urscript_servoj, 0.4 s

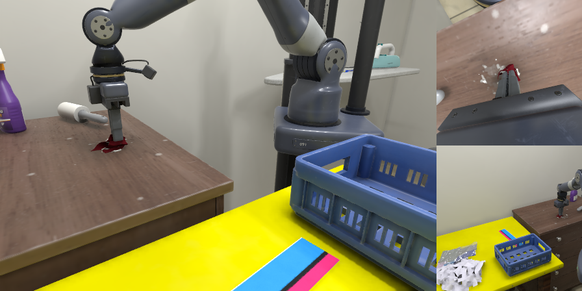R joints 58 51 66 0 63 -10, 355 -467 832, 0 0 -100, 74 68 0, 2. Torso joints 428. Camera 889 -132 1027, -92 -17 -35, -18 98 0
servoj([1.0081, 0.8929, 1.1481, 0.0008, 1.0958, -0.1790])
rq_move(250)
set_torso([0.428])

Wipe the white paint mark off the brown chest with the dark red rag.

servoj([1.0235, 0.8483, 1.1049, 0.0008, 1.1853, -0.1946])
rq_move(255)
